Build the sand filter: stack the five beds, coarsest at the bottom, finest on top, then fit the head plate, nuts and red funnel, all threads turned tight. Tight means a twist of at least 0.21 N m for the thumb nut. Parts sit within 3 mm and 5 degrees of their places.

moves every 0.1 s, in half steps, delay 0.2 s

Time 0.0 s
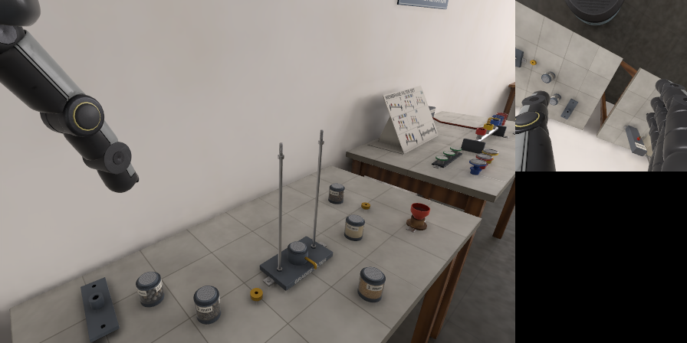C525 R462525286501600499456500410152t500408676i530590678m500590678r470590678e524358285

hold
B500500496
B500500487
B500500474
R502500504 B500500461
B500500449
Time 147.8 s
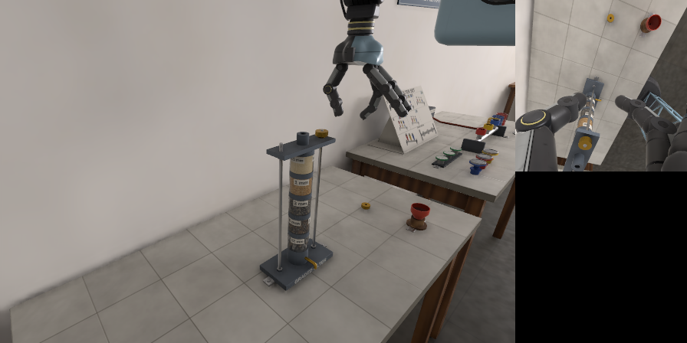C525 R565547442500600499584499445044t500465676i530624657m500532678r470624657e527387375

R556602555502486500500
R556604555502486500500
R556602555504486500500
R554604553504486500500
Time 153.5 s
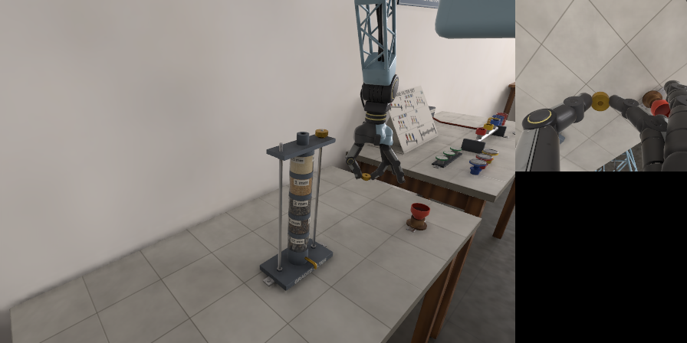C525 R590603468499600501599501487024t500475676i530600674m500521678r470599674e555445407

R435392438498490500500
R435392438496490500500
R437392439496490500500i500498500
R437394441498490500500
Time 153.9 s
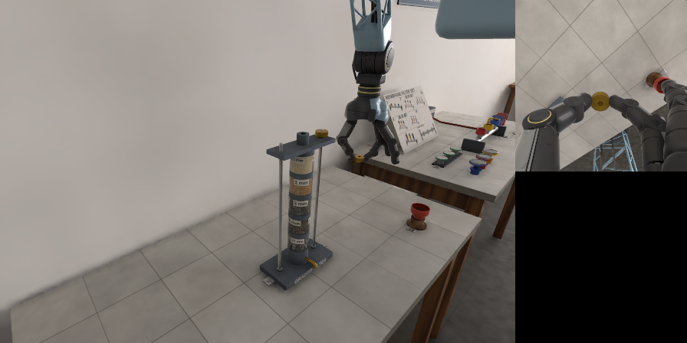C525 R577581456500600502600501494024t500475676i530598675m500521678r470595676e545419399

R437394441498490500500i500497501
R437392439498490500500
R433394436498490500500
R431398434498490500500
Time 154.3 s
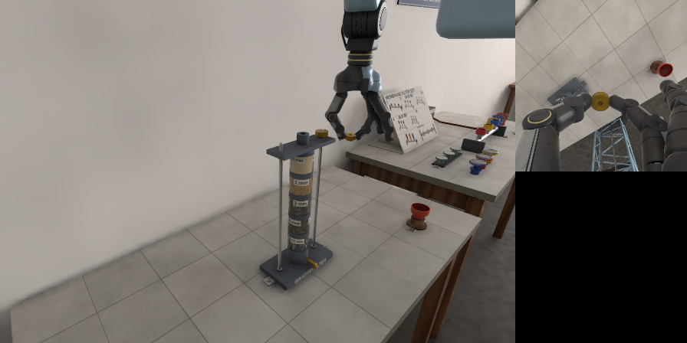C525 R564559444500600502600500501024t500475676i530595676m500521678r470594677e536397386

R426408430496490500500
R420418425496490500500
R414442421498490500500
R413470416498490500500
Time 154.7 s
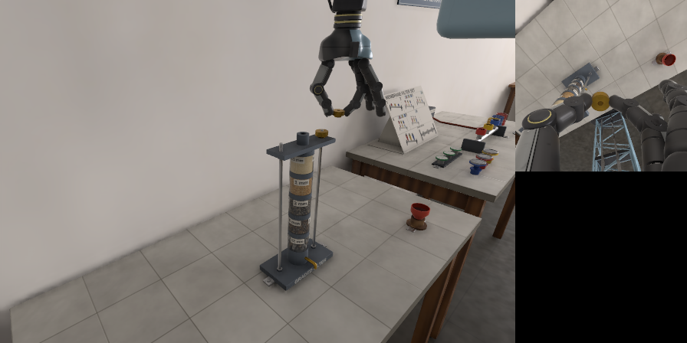C525 R552541432499600501600500507024t500475676i530595676m500521678r470594677e527378368

R409494414498490500500
R405506412498490500500
R407508414498490500500
R416504419498492500500
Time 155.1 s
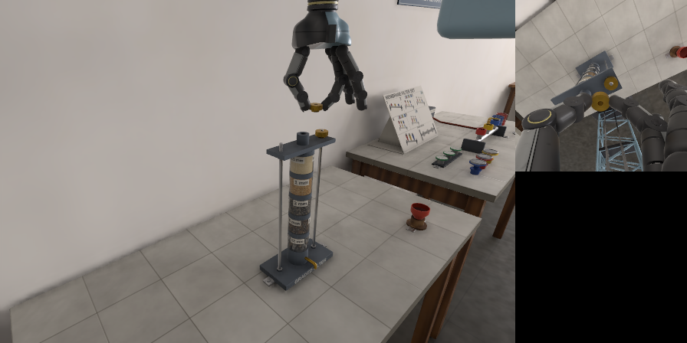C525 R532534414500600501599500515024t500475676i530594676m500521678r470594677e520369352

R433500436500494500500
R453500456500496500500
R474500476
hold
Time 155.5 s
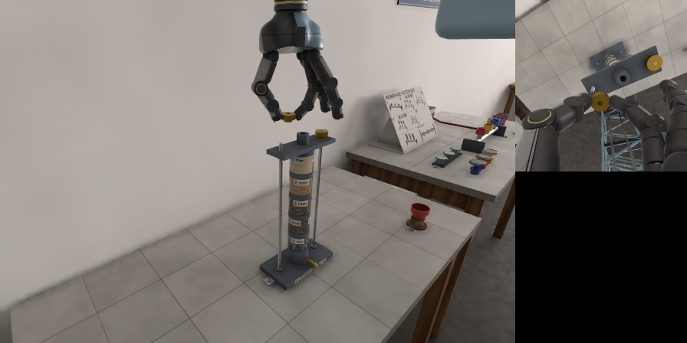C525 R516535399500600501598500520024t500475676i530594676m500521678r470594677e512366340

hold
R502500500
hold
R498514500
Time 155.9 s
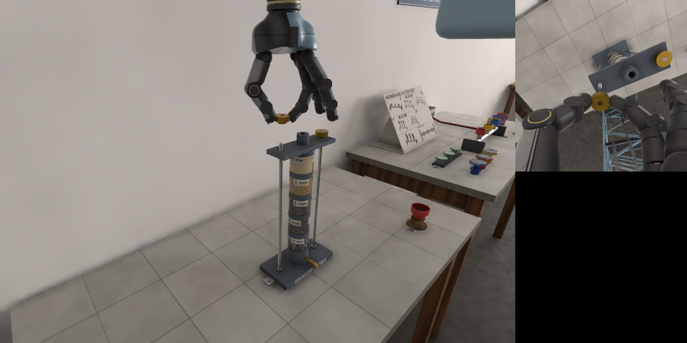C525 R514535397500600500598500520024t500475676i530594676m500521678r470594677e511366337

R498536502500500498500
R498548502
R498546502500500498500
R500530502
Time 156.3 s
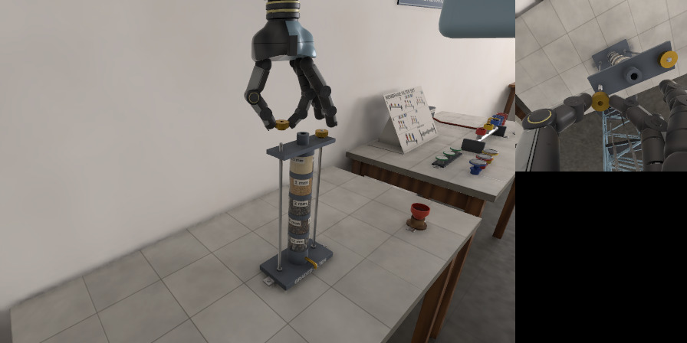C525 R514538396500600500598499520024t500475676i530594676m500521678r470594677e510368339

hold
R502502500500500500500
hold
hold
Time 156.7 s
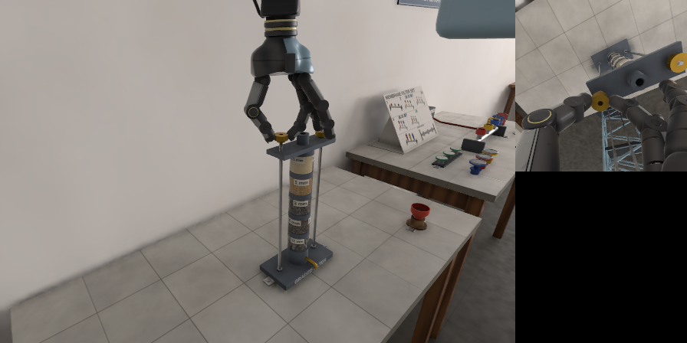C525 R514545397502600500598498520024t500475676i530594676m500521678r470594677e507373343

R500500500
R500504500
R500508500
R500510502
R500510500
R500510500
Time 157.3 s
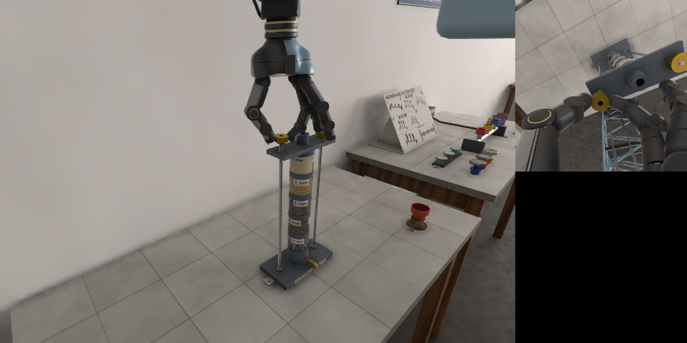C525 R514546397502600500598498520024t500475676i530594676m500521678r470594677e507373344

R500510498
R500508500
R502508500
R502508500
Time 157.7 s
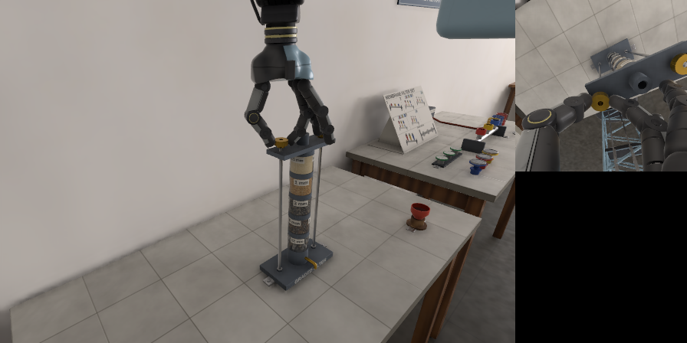C525 R514548397502600500598498520024t500475676i530594676m500521678r470594677e507375346

R502508500
R500498500
R500498500
hold
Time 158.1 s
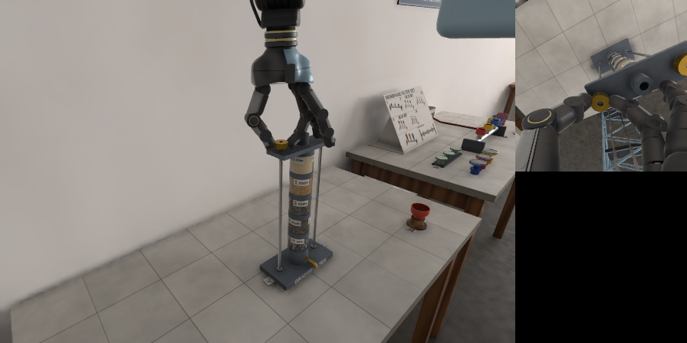C525 R514549397502600500598499520023t500475676i530594676m500521678r470594677e507375347

hold
hold
hold
R502500500500542500500t500512497m500481493r500501499
R502500500500584500500t500514496m500477491
